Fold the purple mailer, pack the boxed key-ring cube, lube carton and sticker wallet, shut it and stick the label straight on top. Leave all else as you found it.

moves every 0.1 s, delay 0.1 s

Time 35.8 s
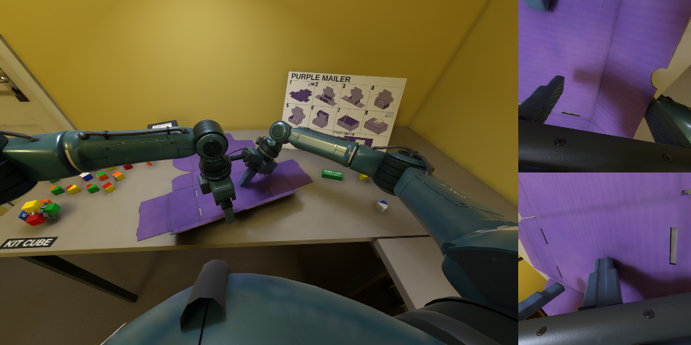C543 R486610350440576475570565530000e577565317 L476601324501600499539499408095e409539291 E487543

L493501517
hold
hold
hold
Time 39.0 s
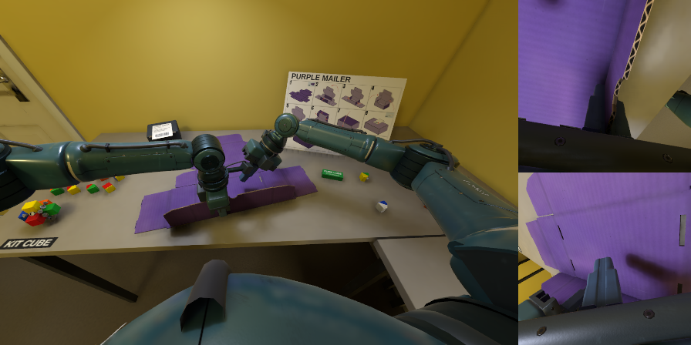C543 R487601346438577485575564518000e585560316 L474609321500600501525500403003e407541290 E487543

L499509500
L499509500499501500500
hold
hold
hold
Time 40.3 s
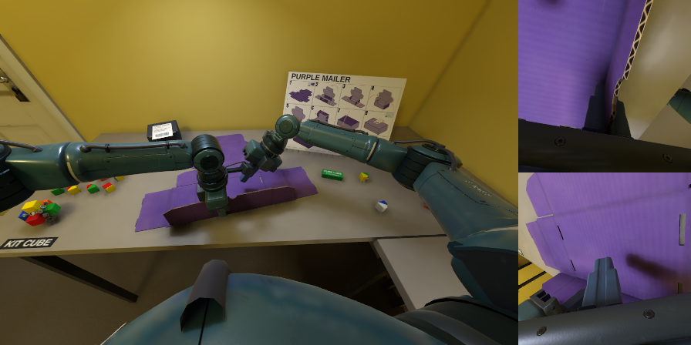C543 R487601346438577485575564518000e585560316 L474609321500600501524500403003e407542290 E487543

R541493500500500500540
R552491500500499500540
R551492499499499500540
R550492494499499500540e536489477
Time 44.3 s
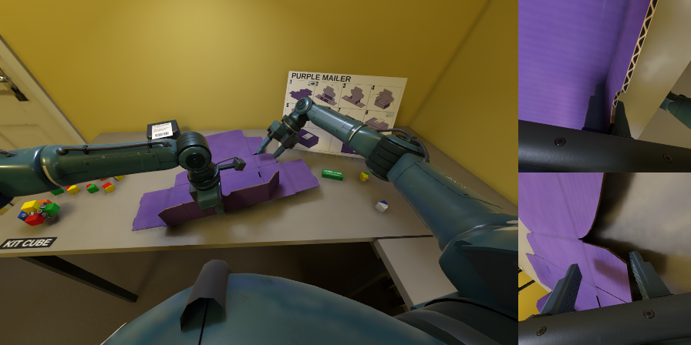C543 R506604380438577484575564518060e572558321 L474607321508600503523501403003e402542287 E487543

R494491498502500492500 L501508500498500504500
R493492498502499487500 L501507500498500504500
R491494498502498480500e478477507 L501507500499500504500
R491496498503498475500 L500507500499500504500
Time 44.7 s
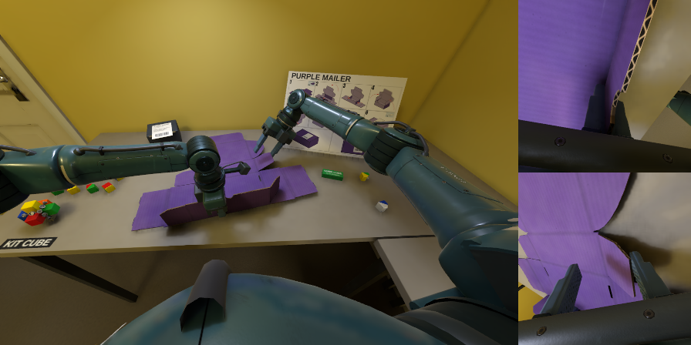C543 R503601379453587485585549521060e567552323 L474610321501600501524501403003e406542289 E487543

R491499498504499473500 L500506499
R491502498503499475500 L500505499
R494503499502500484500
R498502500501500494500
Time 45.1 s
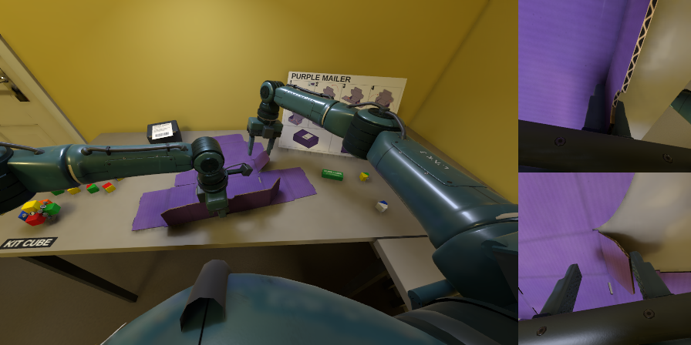C543 R500601378484598489595518524060e554545324 L474610321500600501524501403003e407542290 E487543

hold
hold
R499500500
hold
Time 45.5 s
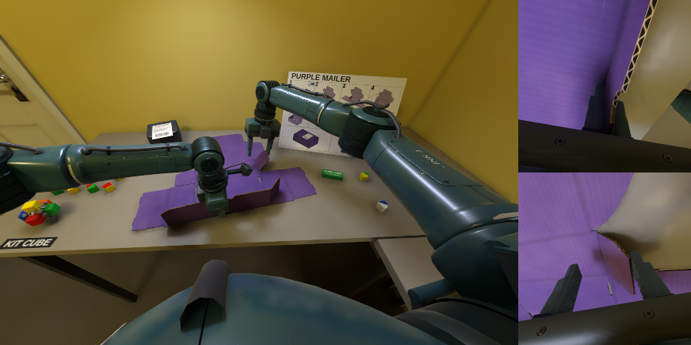C543 R500601378485598489596517524060e553545324 L474610321500600501524501403003e407542290 E487543

R499500500
hold
R499500499
hold
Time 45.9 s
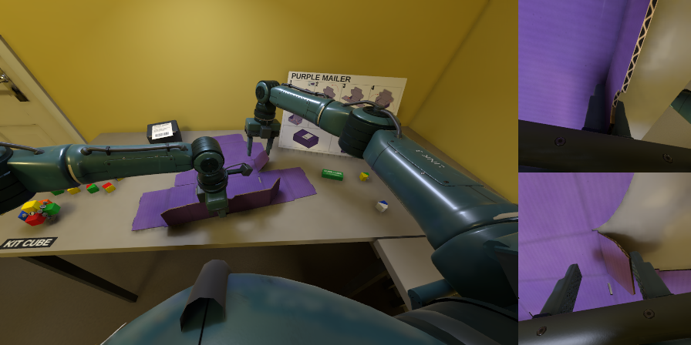C543 R500601378485598489596517524060e553545324 L474610321500600501524501403003e407542290 E487543

hold
R500501501
R498502500500500494460
R495503500502500485460
R494501499503500484460
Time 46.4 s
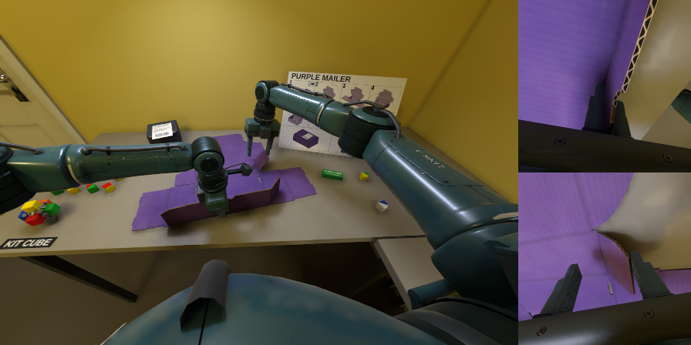C543 R499601378491599489596512524054e548544324 L474610321500600501524501403003e406542290 E487543

R497501500502500491460
R500501501500500497460
hold
hold
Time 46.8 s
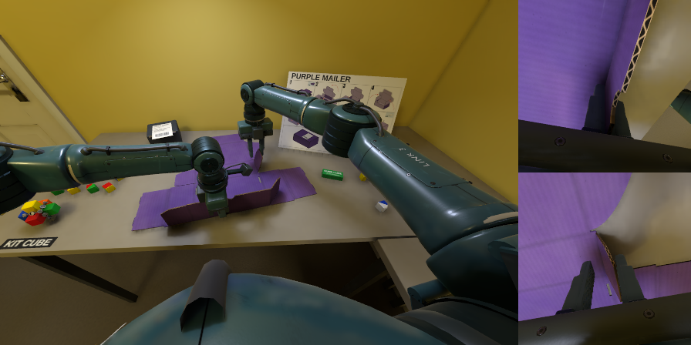C543 R498601378503600491597500524018e543543323 L474610321500600501524501403003e407542290 E487543

R500500500
hold
hold
R503499498
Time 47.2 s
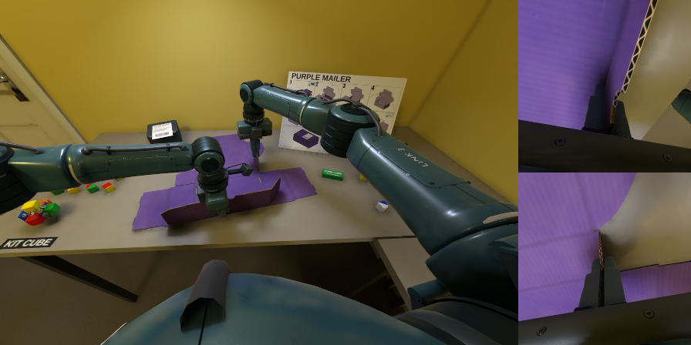C543 R498601377502600491597501524002e543543323 L474610321500600501524501403003e407542290 E487543

R504497495501500499500
R505494489502499499505
R505493484501499500500
R505494479500499500500e528494501
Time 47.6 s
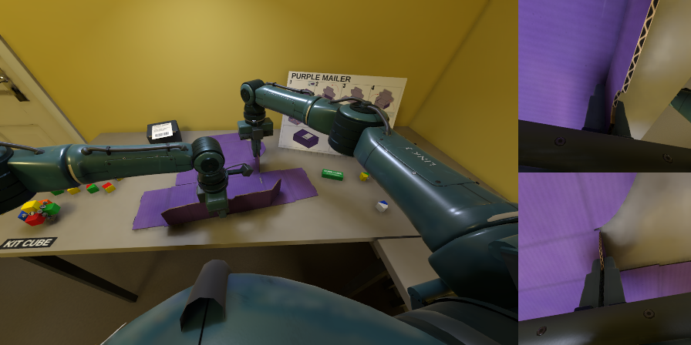C543 R499600375502600495597499524003e552542324 L474610321500600501522501403003e407542290 E487543

R505497477500499500500
R505500474500498500505
R505502473501498501500
R505507474505498502500
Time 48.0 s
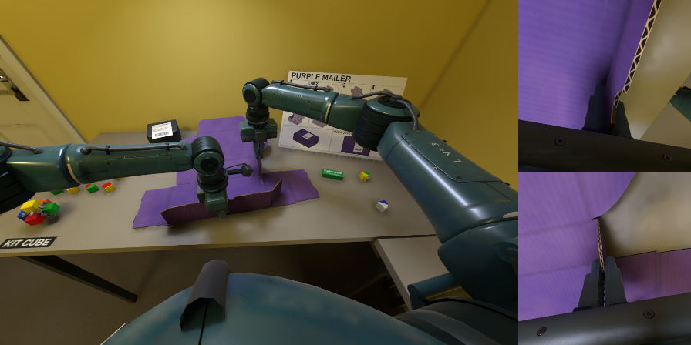C543 R501597367501600499597499523004e563540324 L474610320501600500522500402003e407542290 E487543

R505510476510498503500
R505514479518499504500
R504517483524499505500
R504519486526499506500
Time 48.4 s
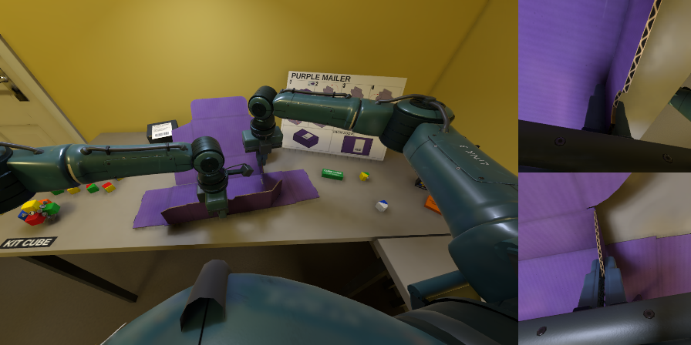C543 R503598359495597522597500523004e577541322 L474610321501600501522501402003e407542290 E487543

R503520490524498506500
R502519492522498505500e517513493
R502518494518499504500e510512495
R502516496514500503500e505510497
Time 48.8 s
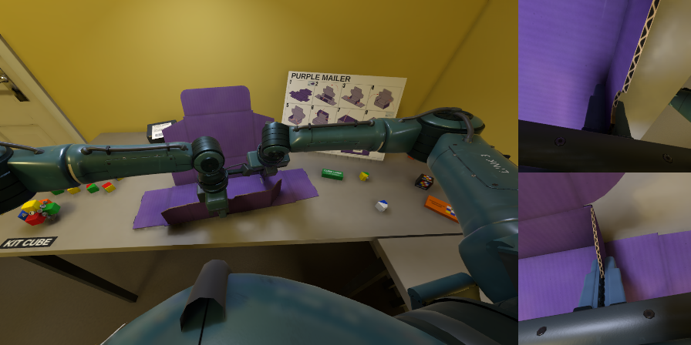C543 R504603355486583554597500524003e585546319 L474610321501600501523501403003e407543290 E487543

R502513498510500501500e503511498
R501510499505500500505e500508499
hold
hold
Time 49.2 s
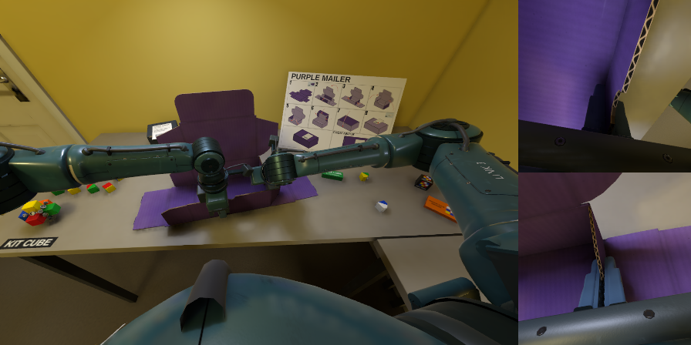C543 R504605353483575564597501524003e586549318 L474610321500600501523501403003e407543290 E487543

R501506501499500498505
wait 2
R501508501499500499508
R501511501
R501513502
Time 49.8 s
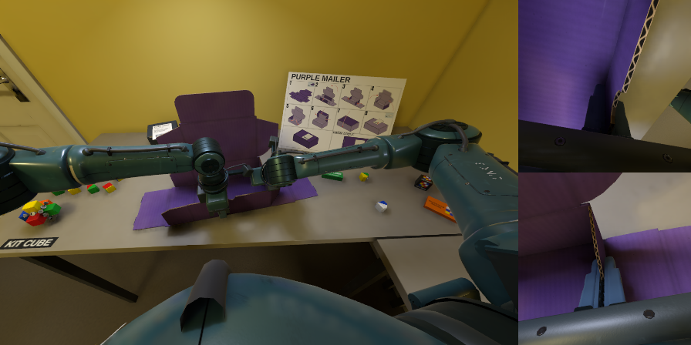C543 R504606353483575564597501525003e586549318 L474610321500600501523501403003e407543290 E487543

R501513502499500499508
R501513502
R501513502
hold
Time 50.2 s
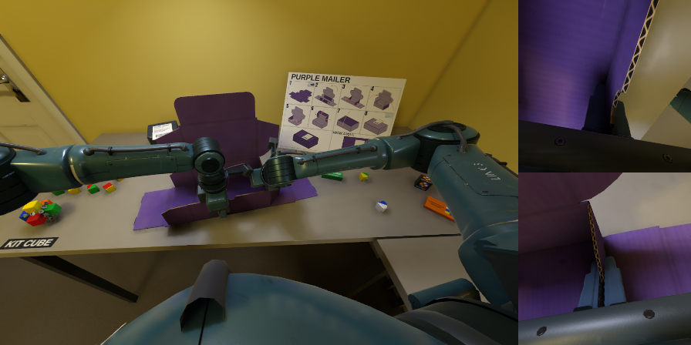C543 R504607353484576563597500525003e586549318 L474610321501600500523500403003e407543291 E487543

hold
hold
R501512502501501500490 L499501500500499501529
L499498500
L499497501
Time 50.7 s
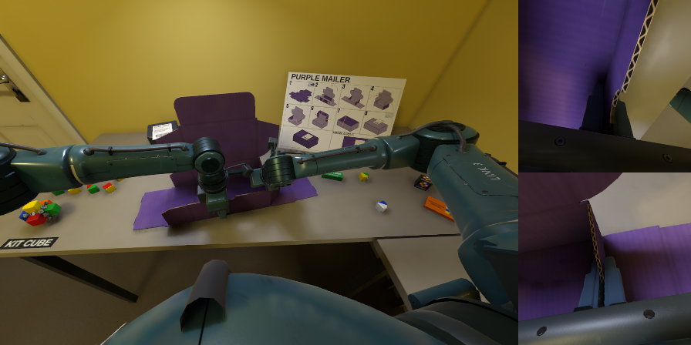C543 R504607353484576562597500525003e586549318 L474610321500600500524500403015e407543291 E487543

L496496501
L481487497502500500500
L465476494504500501500e467481479
Re499505500 L453473492505500501500e460480471
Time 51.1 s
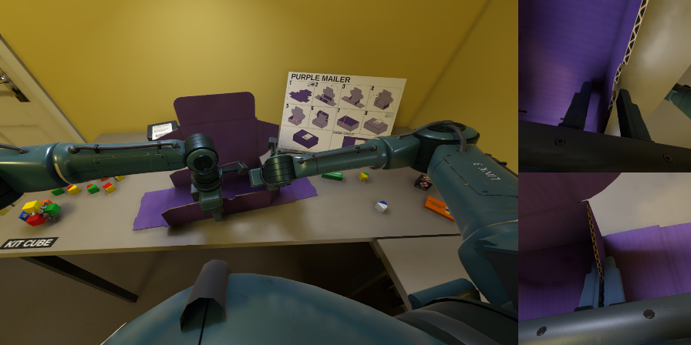C543 R504607353484576562597500525002e586549318 L467604320499600503524503403032e400538286 E487543

L450478493504500501500e459485466
L449483498505500501500
L453489505506500502500
L472493520508500503500
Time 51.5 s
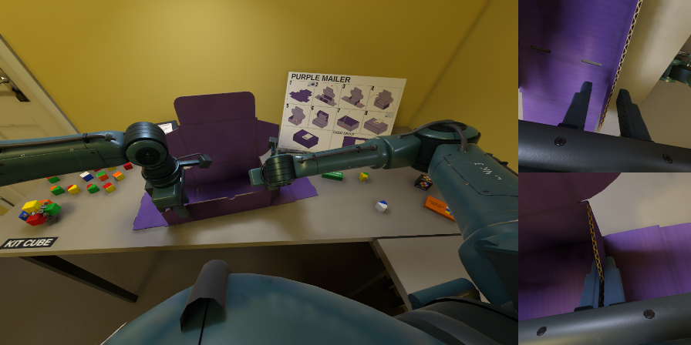C543 R504607353484577562597500525002e586549318 L447596318498599512524512404032e385534272 E487543

L493497534508500503500
R501512502 L513500537
L526501532500500500500
L538502519494500498500e531499529
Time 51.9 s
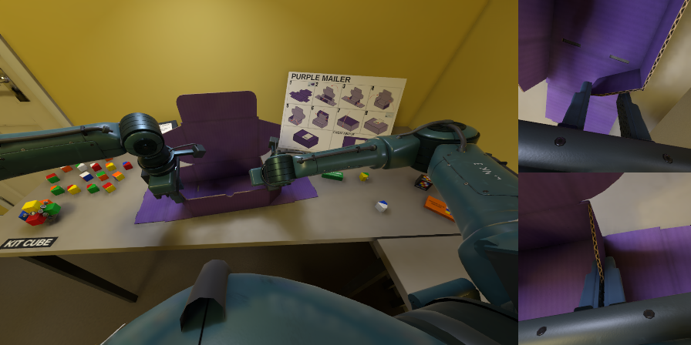C543 R506607354486576563597499523003e586549318 L447595330494598517523518404033e390534278 E487543

L546504507489500495500e535500529
L549505495488500493500e531504524
L543505489490499493500
L532505491493499493500
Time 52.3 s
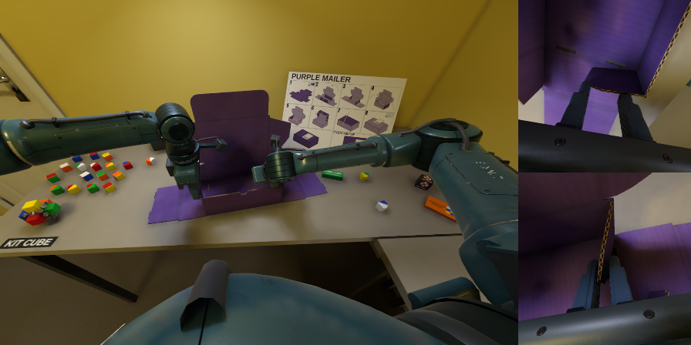C543 R508607356490577563598496521015e586548318 L459595329495600503523504403035e400534286 E487543

L522505498
hold
L514505504
hold
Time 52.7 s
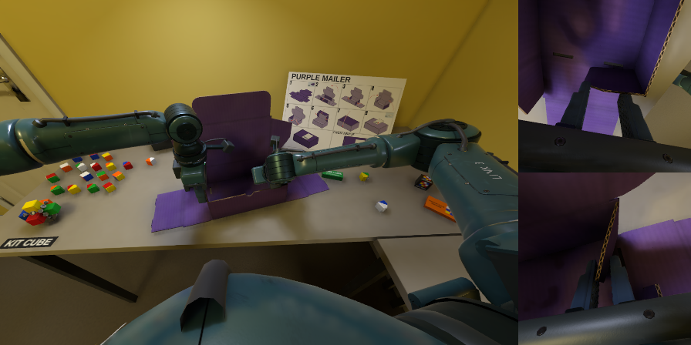C543 R508607356490576564598496521015e586549318 L462595327495600501522502403035e401534287 E487543

L512505504499498495500
L504505504502498495500
R488510492499496504500 L494504504504498496500
R488510491498496504500 L484504504506497498500
L478503504507497500500
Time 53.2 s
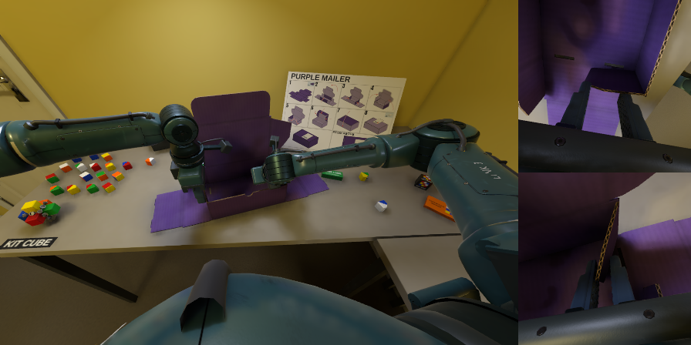C543 R505607355488577563597497522009e585548319 L459595328498600506522506403032e397534284 E487543

R499511499499499502500 L476501501507499501500
L476499500506500501500
R500511499499499501500 L476499500506500501500
L477499501506499501500
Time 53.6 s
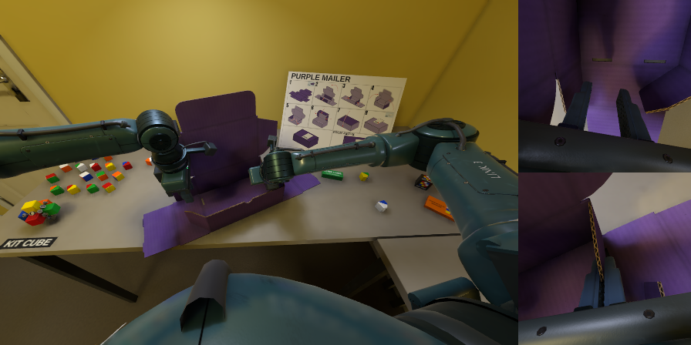C543 R505607354486578561597499524003e585548318 L450595328496599515523516404032e389534277 E487543

L486500501504499501500
L494501501
hold
hold
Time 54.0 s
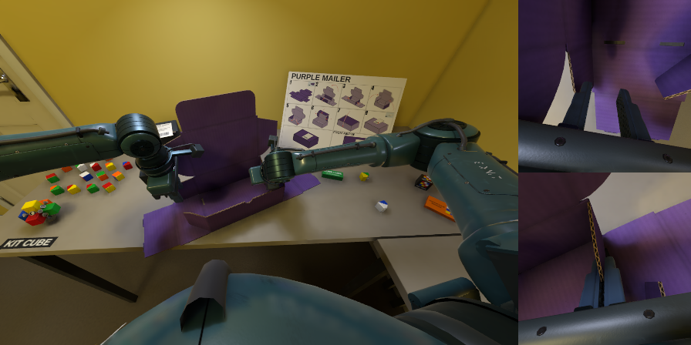C543 R505607354486578561597499523002e586548318 L445595328495598520524521405032e386534274 E487543

hold
hold
L500502502
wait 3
L510489492497490499500e507490506
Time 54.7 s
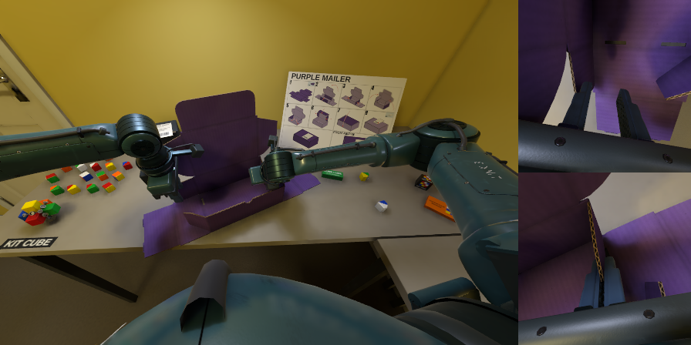C543 R505607354486578561597499523002e586548318 L445595328495598520524521405032e386534274 E487543

L521479482494481498500
R499511498499499500500 L533480477492483497500
L538490476492490497500
L542496475492496497500
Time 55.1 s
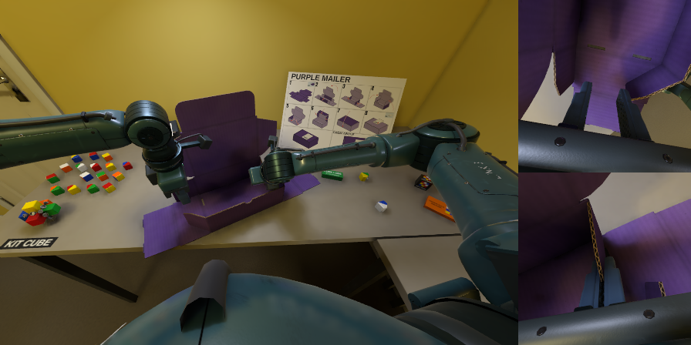C543 R505607354486578561597500524002e586548318 L456589319495599510544511411032e393530280 E487543

L542500475492499496500
L535510480493500496500
L525519486496500497500e514508511
L512527493498500499500e509510507
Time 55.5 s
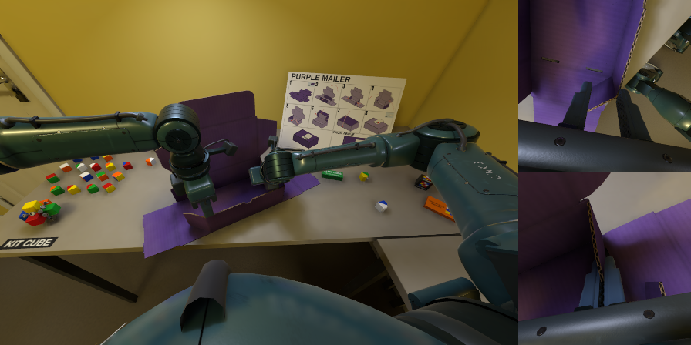C543 R505607354486578561597500524002e586548318 L471592311500600501546501411032e400532286 E487543

L504529500
L497525506
L494518510
L491510511500503499500
